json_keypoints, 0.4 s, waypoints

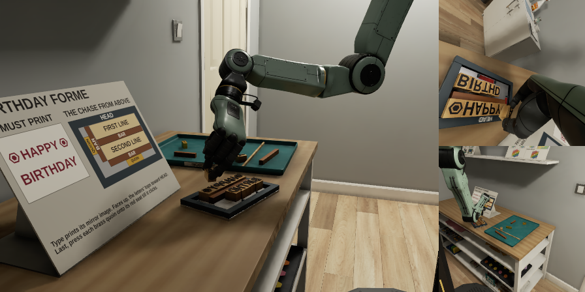R 413 464 74, 39 29 -87, -75 65 -12, 14, tips 20 33 148, 21 77 149, 9 54 76, -13 51 67. Base. Camera -53 1205 349, 50 -83 -24, -86 -51 0
{"arm": {"points": [365.9, 428.8, 178.4, 425.8, 452.4, 75.7, 400.4, 474.7, 71.6], "thumb": [19.9, 32.5, 148.2], "index": [20.7, 77.0, 149.4], "middle": [8.5, 54.3, 75.6], "ring": [-13.3, 51.4, 67.3]}, "base": [0.0, 0.0, 0.000]}

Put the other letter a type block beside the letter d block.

{"arm": {"points": [339.0, 424.6, 175.1, 376.5, 473.5, 71.6, 357.3, 478.3, 68.8], "thumb": [20.7, 40.3, 146.4], "index": [21.8, 69.2, 147.3], "middle": [8.6, 53.6, 76.3], "ring": [-13.3, 50.6, 67.8]}, "base": [0.0, -0.1, 0.000]}
